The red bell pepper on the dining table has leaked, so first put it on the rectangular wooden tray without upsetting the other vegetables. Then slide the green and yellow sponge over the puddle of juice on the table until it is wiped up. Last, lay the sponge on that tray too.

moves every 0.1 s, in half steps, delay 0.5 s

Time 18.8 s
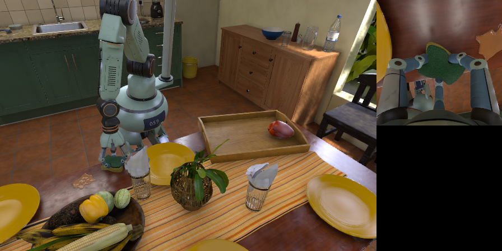C535 R421672424497599485401499515044t500469646i526515645m474515646e440530465

R445502465i497499499m504498499
R448500462
R452502459t500507498i493496498m508496498
R453502457t500510498i489494497m512494497
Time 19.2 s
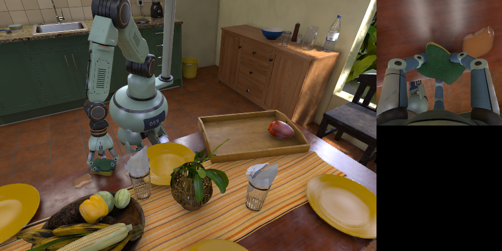C535 R411672419498599485401500515050t500466647i528516646m471516647e435531463

R457502456t500511497i488493496m513493496
R461500455m513493496
R475500455t500507498i492495498m510495497
R495502458t500505499i495497499m507496498
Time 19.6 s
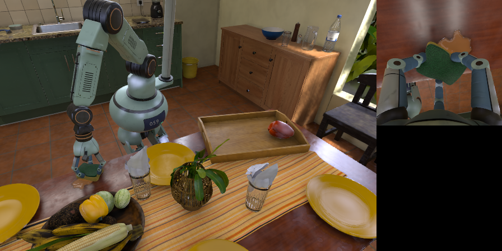C535 R399672412498599485401500515054t500465647i530517647m469517647e429535460

R519500472t500503500i496498500m505497499
R537502492i497498499m504498499
R543502515t500502499i497498499m503498499
R545502535t500503499i497498499
